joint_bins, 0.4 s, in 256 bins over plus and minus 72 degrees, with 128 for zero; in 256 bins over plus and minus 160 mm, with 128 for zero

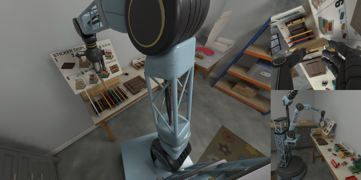R joints -25 15 3 93 -1 71 26, 621 283 1096, 2 1 -100, 100 3 2, 45, tips 0 -38 175, 30 43 179, 0 30 177, -30 30 177. Torso joints 359. Base. Camera 16 182 1509, 65 -18 -74, -27 -96 0

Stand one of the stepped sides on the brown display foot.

132 122 125 140 122 122 124 50 128 128 128 128 128 128 128 128 128 128 128 128 128 128 128 128
